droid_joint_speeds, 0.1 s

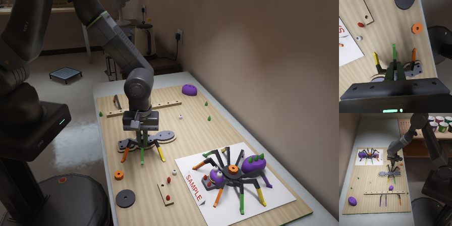R joints -7 47 96 0 38 -96, 524 -11 876, 0 0 -100, -98 -21 0, 7. Torso joints 503. Base. Camera 708 -548 1399, -14 81 -57, 98 19 2

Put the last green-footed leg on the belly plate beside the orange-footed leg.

[0.00, 0.05, 0.00, 0.00, -0.05, 0.00, 1.00, 0.000, 0.000, 0.000, 0.00]
